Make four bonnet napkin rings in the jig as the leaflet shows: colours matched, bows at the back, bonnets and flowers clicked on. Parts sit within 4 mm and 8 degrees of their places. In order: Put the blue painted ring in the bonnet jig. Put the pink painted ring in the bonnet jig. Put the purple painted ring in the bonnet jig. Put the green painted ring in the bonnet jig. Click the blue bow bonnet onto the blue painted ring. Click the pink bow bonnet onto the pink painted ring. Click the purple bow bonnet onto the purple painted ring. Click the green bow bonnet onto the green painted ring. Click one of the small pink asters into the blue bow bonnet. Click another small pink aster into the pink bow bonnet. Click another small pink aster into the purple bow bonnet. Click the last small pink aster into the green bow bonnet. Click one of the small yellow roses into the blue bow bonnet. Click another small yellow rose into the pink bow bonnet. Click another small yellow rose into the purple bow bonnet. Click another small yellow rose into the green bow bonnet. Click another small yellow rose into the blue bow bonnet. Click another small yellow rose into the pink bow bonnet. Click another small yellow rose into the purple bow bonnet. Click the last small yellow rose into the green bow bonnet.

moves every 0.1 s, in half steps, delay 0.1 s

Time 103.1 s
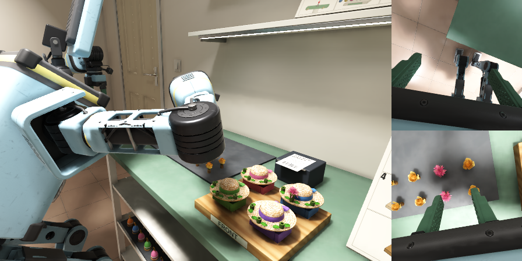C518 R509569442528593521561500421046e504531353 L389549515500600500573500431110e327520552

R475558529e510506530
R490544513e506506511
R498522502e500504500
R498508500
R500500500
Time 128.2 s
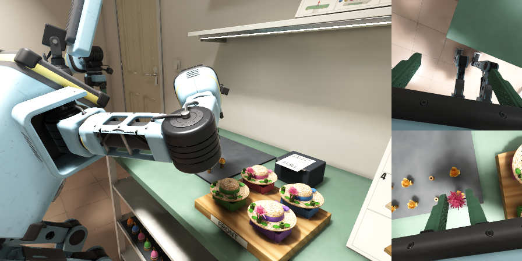C518 R518562431529593522561500421029e501532347 L389549515500600500573500431110e327520552

R500500393
R500500393e430534416
R500500395500498500500e427538424
R500500395e423540434 Le504502501
R500502395e420538439
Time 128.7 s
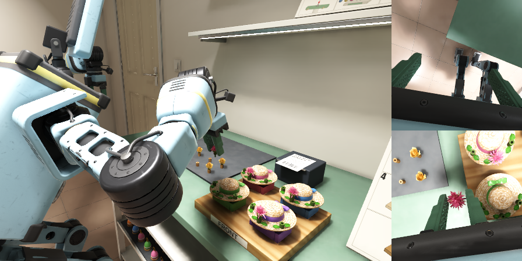C518 R518562402529593523562500422029e484541323 L389549515500600500573500431110e327520552

R499512399e421538449
R498520407
R500524433
R500528462
R500520484
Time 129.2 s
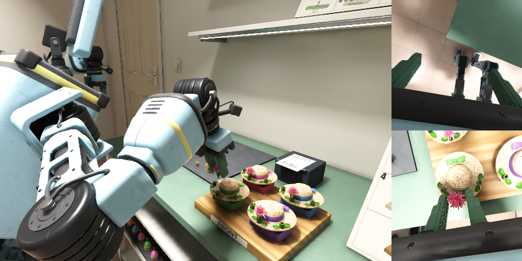C518 R518567379528593523562500422029e463550310 L389549515500600500573500431110e327521552

hold
hold
hold
R498508500502500500500
R496516497
R497520495
